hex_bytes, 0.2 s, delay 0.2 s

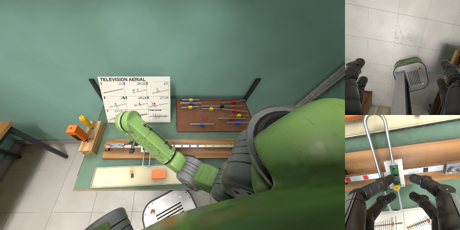R -169 673 296, -3 99 12, -100 -4 8, 25, tips 18 -20 146, 18 20 146, -18 20 147, -18 -20 147. L -484 643 -311, 0 100 0, -15 0 99, 126, tips 18 74 147, 18 -74 147, -18 -74 147, -18 74 147. Base. Head -25 55. Camera 777, 0 82 57, 100 0 0

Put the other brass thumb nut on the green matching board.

9CD947883781727546CDE800800800800800800800800800800800800800800800800800800000800800800800800800800800800800800800800800800800800
